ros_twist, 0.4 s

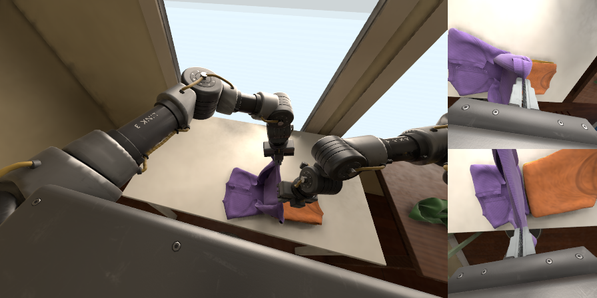R 345 -154 216, 3 14 -99, 11 -98 -14, 4. L 508 -131 215, -2 -28 -96, 12 -95 27, 5. Base. Head 14 54. Camera 121 17 788, 56 14 -81, 25 -97 0

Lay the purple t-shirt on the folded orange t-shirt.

right_twist: {linear: {x: 0.016, y: 0.035, z: -0.001}, angular: {x: 0.00, y: 0.00, z: 0.11}}
right_gripper: {position: 0.005}
left_twist: {linear: {x: 0.012, y: 0.050, z: 0.000}, angular: {x: 0.00, y: 0.00, z: 0.12}}
left_gripper: {position: 0.004}
cmd_vel: {linear: {x: 0.000, y: 0.000}, angular: {z: -0.116}}
head: {pan: 0.00, tilt: 0.00}
